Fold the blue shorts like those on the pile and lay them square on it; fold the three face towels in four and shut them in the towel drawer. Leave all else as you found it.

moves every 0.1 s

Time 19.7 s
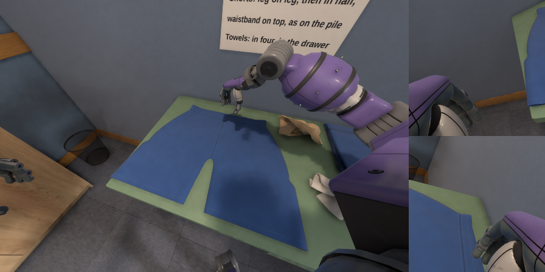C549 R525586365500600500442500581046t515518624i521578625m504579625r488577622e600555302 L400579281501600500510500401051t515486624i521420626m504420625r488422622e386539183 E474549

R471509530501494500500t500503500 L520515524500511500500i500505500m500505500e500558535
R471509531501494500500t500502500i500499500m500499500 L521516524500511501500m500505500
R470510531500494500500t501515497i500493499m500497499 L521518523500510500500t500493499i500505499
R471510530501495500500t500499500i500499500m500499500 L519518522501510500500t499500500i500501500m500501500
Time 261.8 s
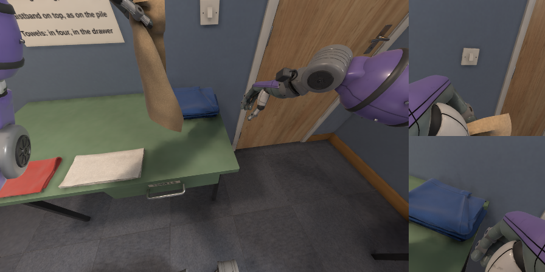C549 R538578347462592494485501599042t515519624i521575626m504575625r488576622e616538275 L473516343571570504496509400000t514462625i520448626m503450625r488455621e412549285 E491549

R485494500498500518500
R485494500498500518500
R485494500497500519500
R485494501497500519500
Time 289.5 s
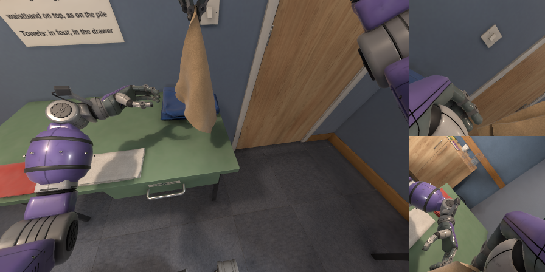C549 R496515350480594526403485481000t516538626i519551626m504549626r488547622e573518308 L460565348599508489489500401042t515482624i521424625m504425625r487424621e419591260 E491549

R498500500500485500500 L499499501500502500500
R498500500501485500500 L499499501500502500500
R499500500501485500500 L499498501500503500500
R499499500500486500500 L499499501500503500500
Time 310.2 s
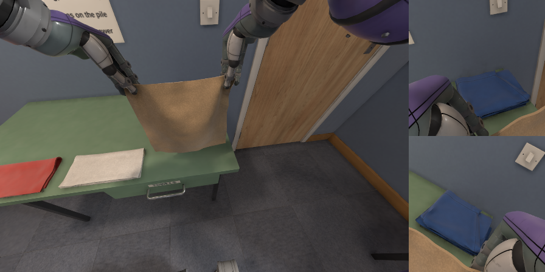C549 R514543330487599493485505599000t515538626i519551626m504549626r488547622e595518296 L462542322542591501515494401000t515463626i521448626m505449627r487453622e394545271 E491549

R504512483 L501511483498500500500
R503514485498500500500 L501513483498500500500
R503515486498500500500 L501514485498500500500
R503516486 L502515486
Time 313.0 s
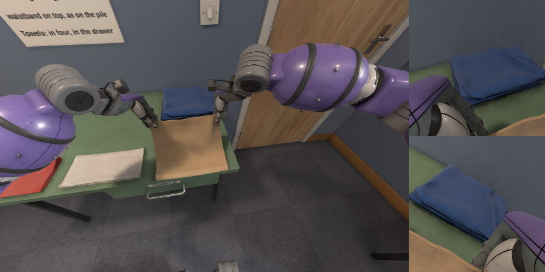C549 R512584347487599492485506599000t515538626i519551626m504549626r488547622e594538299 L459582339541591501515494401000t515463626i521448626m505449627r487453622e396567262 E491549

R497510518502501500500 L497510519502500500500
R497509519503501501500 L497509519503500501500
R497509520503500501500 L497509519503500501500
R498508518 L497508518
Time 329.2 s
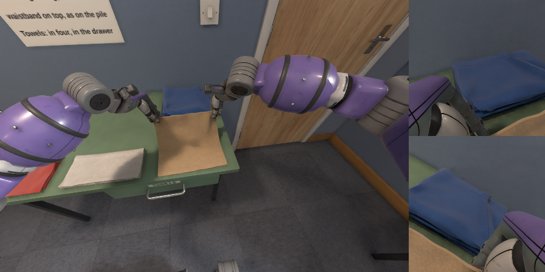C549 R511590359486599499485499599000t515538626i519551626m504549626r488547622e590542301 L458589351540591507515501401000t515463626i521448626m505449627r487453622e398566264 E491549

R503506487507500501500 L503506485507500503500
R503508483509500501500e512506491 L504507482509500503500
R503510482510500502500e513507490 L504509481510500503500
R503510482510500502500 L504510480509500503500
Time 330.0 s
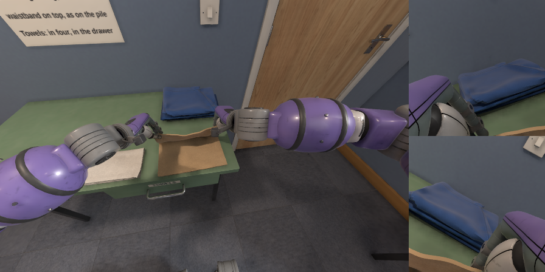C549 R513598346482595526486471595000t515538626i519551626m504549626r488547622e599550293 L460596336532589532514529405000t515463626i521447626m505449627r487453622e392574247 E491549

R503512483508500502500 L504512481508500502500e498507480
R504511483508500501500 L504512482508500502500
R503511484508500501500 L503512482507500502500
R503512484507500501500 L503513482507499502500
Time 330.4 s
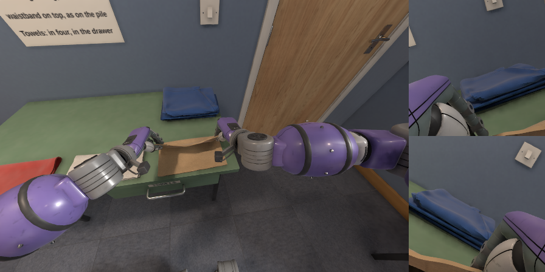C549 R514603339480591538487459590000t515538626i519551626m504549626r488547622e602556288 L461601328529586542513540409000t515463625i521447626m505449627r487453622e392577238 E491549

R503512484507500501500 L503513483507499502500
R503512484507500501500e502510492 L504512483506500502500
R502512485506500501500 L503512484506499502500
R502511485506500501500 L503514484506499502500
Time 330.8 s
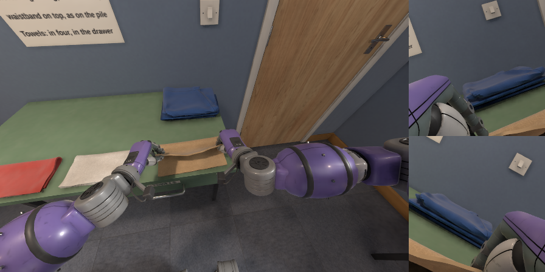C549 R516608332479586547487450586000t515538626i519551626m504549626r488547622e603562284 L462606321526582551513549414000t515462625i521447626m505449627r487453622e393582229 E491549

R502512485506500501500 L504514483506500502500
R502512486505500501500 L503513484505500502500
R502509489504500501500 L502511487504499502500e503504487
R502507492503500500500 L502508491e502503492
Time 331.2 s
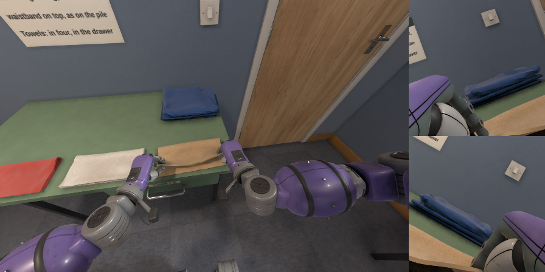C549 R516612326478582553488444582000t515538626i519551626m504549626r488547622e603566280 L464611315523578558512556418000t515462625i521447626m505449627r487453622e395585221 E491549

R501504496 L501504496501500500500
hold
hold
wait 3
L499500500
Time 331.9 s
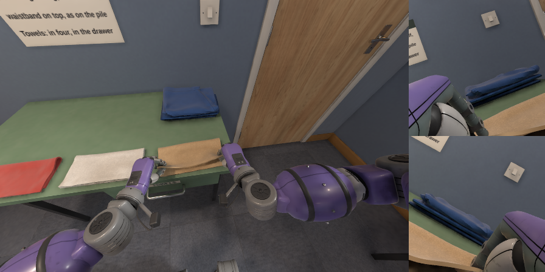C549 R517613325478581554488443581000t515538626i519551626m504549626r488547622e603567280 L464612314523578558512557419000t515462625i521447626m505449627r487453622e396585219 E491549

hold
L500501500
hold
L500500500
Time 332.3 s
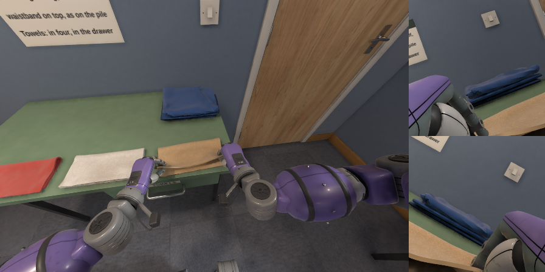C549 R517613325478581554488443581000t515538626i519551626m504549626r488547622e603567280 L464613314523578558512557419000t515462625i521447626m505449627r487453622e396585219 E491549

Lt502478492r500499500
Rt501514494i501495498m500500498r499506501 Lt501487495i499505498m499502497r500494501
R500499500t501498498i502509501m500511499r500513501 L500499499t500502498i500491500m499490498r499483502
R500499499t500486499i502516501m500516500r499521500 Lt500513499i500485500m499483499r500482500
R500499499t500485499i501519500m500520500r500515499 L500499499t500516499i500484500m500485499r500483499
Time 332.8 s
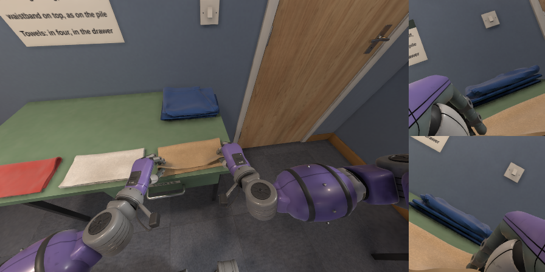C549 R517613325478581554488443581013t515532625i521560628m504561625r487562622e603567280 L464612313523578558512557419015t515468624i521437626m504438626r487437623e395585219 E491549

R501499499i500516498m500513500r501508499 L500499499i500488499m500488500r501490499
R501499499t500494500i500508498r501506500 L500499499t500506500i500495499r500494499
R500499499t500499500m500501500 L501499499r500497500
R500499499 L501499499
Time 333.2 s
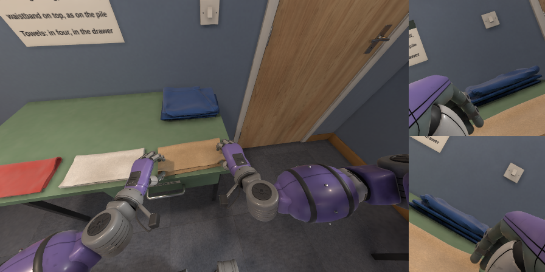C549 R517612325478581554488443581033t515523624i521571625m504571625r488570622e603567280 L464612313523578558512557419033t515477624i521430625m504429625r487429622e395585219 E491549

R500499499 L500499499
R500499499 L500498499
R500499499
R500499499 L500499499
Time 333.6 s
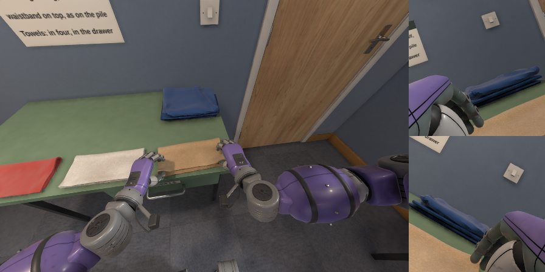C549 R517612324478581554488443581032t515523624i521571625m504570625r488571622e603567279 L464611312523578558512557419033t515477624i521430625m504429625r487429622e395585219 E491549

hold
hold
hold
R503499496498500500500 L499500496499500500500
R506499493496500500500 L496499492496500500500
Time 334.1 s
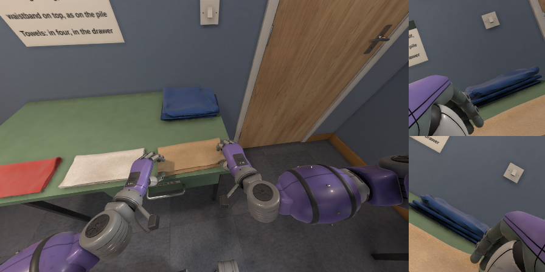C549 R517612323478582553488444582032t515523624i521571625m504570625r488571622e604567279 L464611312523578558512557418033t515477624i521430625m504429625r487429622e395584218 E491549

R512497492493500499500 L491497490492500499500
R516495494490500498500 L486494491489500498500
R517491500487500498500e516473496 L483491496487499499500
R517488505485500498500 L483488501486499499500
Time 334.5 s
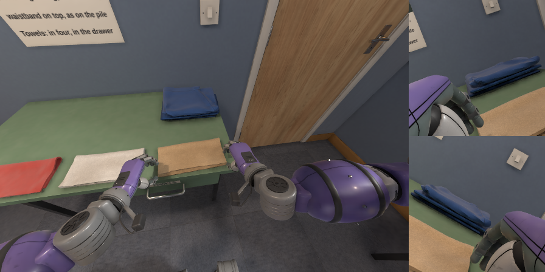C549 R523610321480589541487456589032t515523624i521571625m504570625r488571622e610559277 L458609308524586545514543411033t515477624i521430625m504429625r487429622e388575220 E491549

R516485507486500497500 L483485504486500500500
R516483508487500498500i500499500 L482483506486500500500
R515482508489500498500 L483483505488499500500
R515482509490500498500 L483482505490499501500
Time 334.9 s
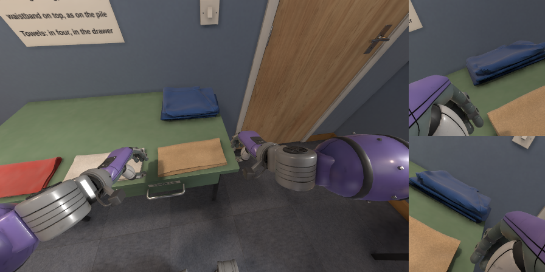C549 R530603323483596523486474596032t515523624i521570625m504570625r488571622e615548274 L451602309524593528514525404033t515477624i521430625m504429625r487429622e382564226 E491549

R515482509491500499500 L484482505491500501500
R514483509493500499500 L485483507493500501500
R513482509494500499500 L485483508493500501500
R512482510494500499500 L486482509494500501500
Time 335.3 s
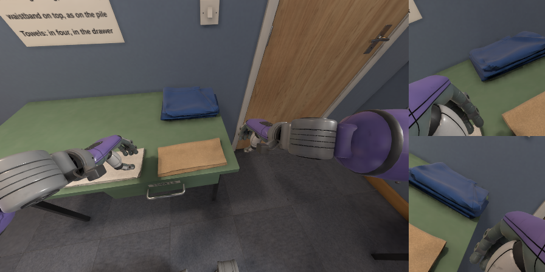C549 R537595327484598512486486598032t515523624i521570625m504570625r488571622e618541270 L444595312522596517514514402033t515477624i521430625m504429625r487429622e380557229 E491549

R511482510495500499500 L486482509495499501500
R510482510497500500500 L487483509497499502500
R508485508 L490486507498500502500
R505489506 L494489505
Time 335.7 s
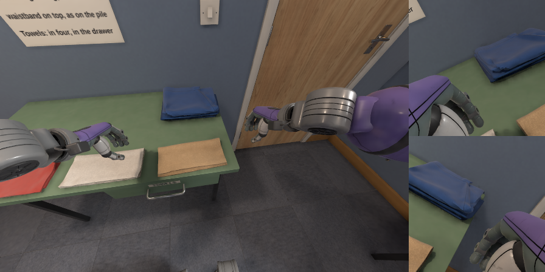C549 R541588331484599507486491599032t515523624i521570625m504570625r488571622e620537268 L438588315520597512515509401033t515477624i521430625m504429625r487429622e379554232 E491549

R503494503 L497494503
L499498502
R500500500
hold
hold
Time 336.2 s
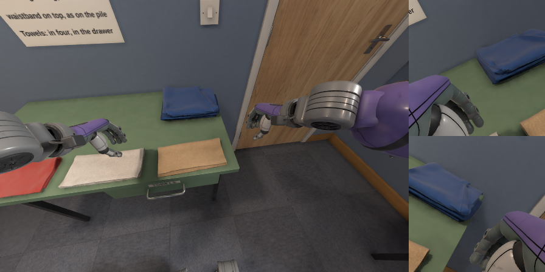C549 R542586331485599507486491599032t515523624i521570625m504570625r488571622e620537268 L438586316520597512515509401033t515477624i521430625m504429625r487429622e379553232 E491549

hold
B500501500
B499504500
B498509500
B497514500
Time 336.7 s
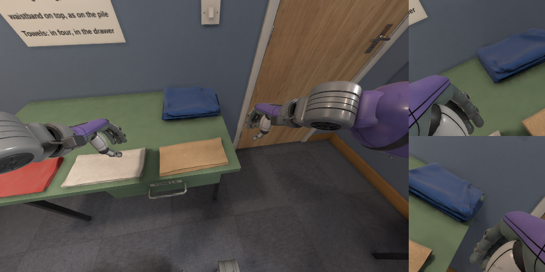C549 R541586331484599507485491599032t515523624i521570625m504570625r488571622e620537268 L437586316520597512515509401033t515477624i521430625m504429625r487429622e379553233 E491549

B496518500
B495521500
B494525500
B493528500
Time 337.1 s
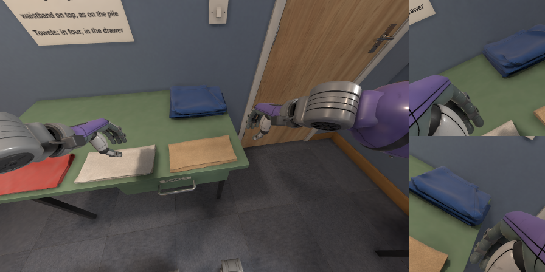C549 R542586331484599507486491599032t515523624i521570625m504570625r488571622e621537269 L438586316520597512515509401033t515477624i521430625m504429625r487429622e380553233 E491549

B492531500
B492534500
B492536500
B491536500
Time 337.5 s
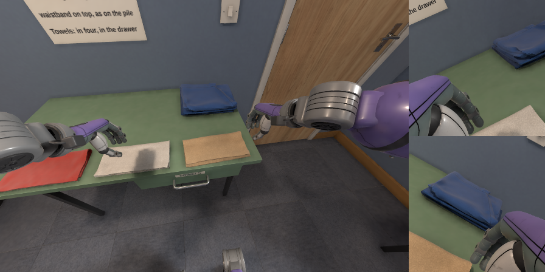C549 R542586331484599507486491599032t515523624i521570625m504570625r488571622e622537269 L438586316520597512515509401033t515477624i521430625m504429625r487429622e381553233 E491549

B491537501
B491537501
B491537500
B491536500
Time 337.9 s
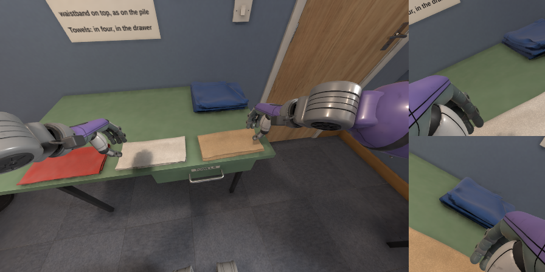C549 R542586331485599507486491599032t515523624i521570625m504570625r488571622e622537269 L438586316520597512515509401033t515477624i521430625m504429625r487429622e381553233 E491549

B492534500
B492532500
B493531500
B493528500
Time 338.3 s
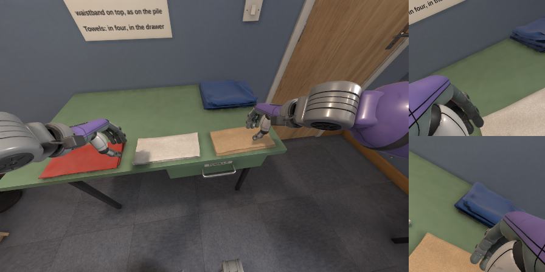C549 R542586331485599507486491599032t515523624i521570625m504570625r488571622e621537269 L438586316520597512515509401033t515477624i521430625m504429625r487429622e381553233 E491549

B494524500
B495519500
B497515500
B498511500
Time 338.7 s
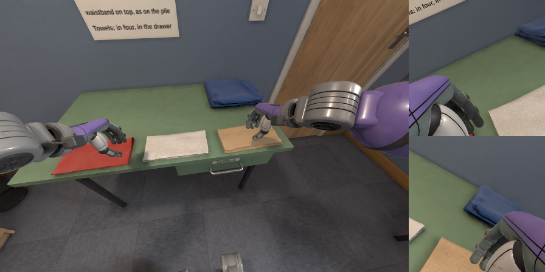C549 R542586331485599507486491599032t515523624i521570625m504570625r488571622e621537268 L438586316520597512515509401033t515477624i521430625m504429625r487429622e380553233 E491549

B498507500
hold
hold
hold
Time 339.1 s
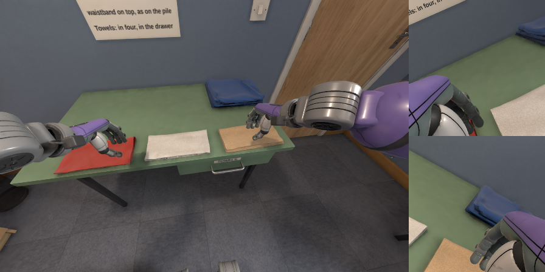C549 R542586331485599507486491599032t515523624i521570625m504570625r488571622e620537268 L438586316520597512515509401033t515477624i521430625m504429625r487429622e379553232 E491549

hold
hold
hold
hold
R497506498t500497500i500504500m500504500r500503500
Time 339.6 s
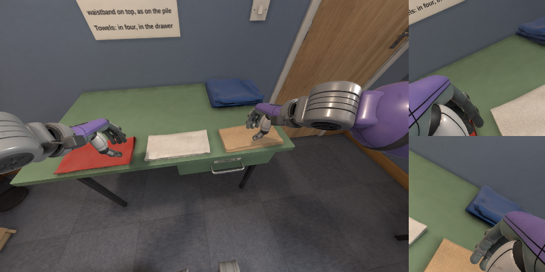C549 R542586331485599507486491599032t515523624i521570625m504570625r488571622e620537268 L438586316520597512515509401033t515477624i521430625m504429625r487429622e379553232 E491549

R494512494501500499500t500496500r500504500
R491518491502500498500
R488524489503501497500
R488527488504501497500
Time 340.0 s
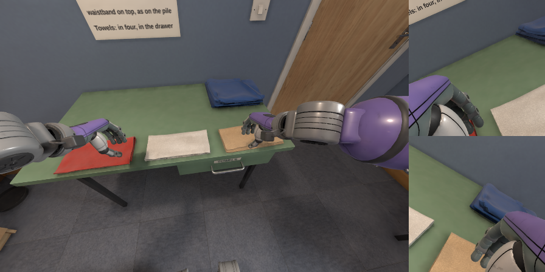C549 R538594328487599510486488598039t515520624i521574625m504574625r488575622e618540271 L438586316520597512515509401033t515477624i521430625m504429625r487429622e379553232 E491549

R488526488505501498500
R489527487506501498500
R489527487507500498500
R489527486510500498500
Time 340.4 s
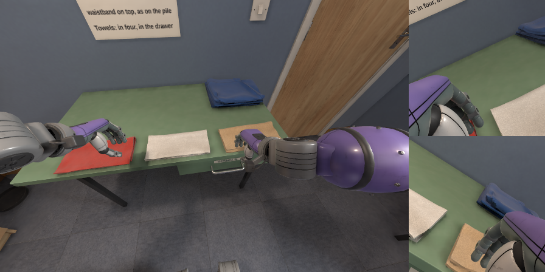C549 R533606323491598519486480597040t515519624i521574625m504574625r488575622e614549275 L438586316520597512515509401033t515477624i521430625m504429625r487429622e379553232 E491549

R490526486512501498500e488526507
R491525487514501499500e487527505
R492522489515501500500
R493522490515501500500
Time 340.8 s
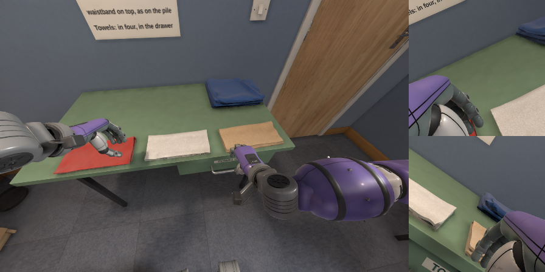C549 R529616318493592538487462591040t515519624i521574625m504574625r488575622e609561277 L438586316520597512515509401033t515477624i521430625m504429625r487429622e379553232 E491549

R494522492515501501500
R495522494515500501500
R496521495514500502500
R497520496514500502500
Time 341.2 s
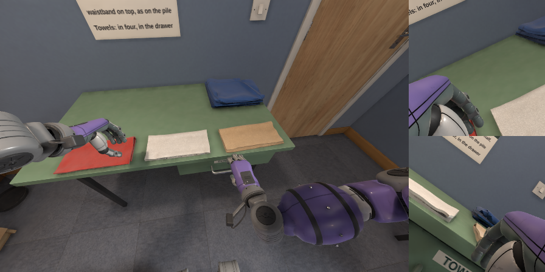C549 R527625316492582557489442581040t515519624i521574625m504574625r488575622e604572274 L438586316520597512515509401033t515477624i521430625m504429625r487429622e379553232 E491549

R498519497514500502500e487519497
R498521498513500502500e485519498
R498524499512500502500e484520497
R498523507507500501500
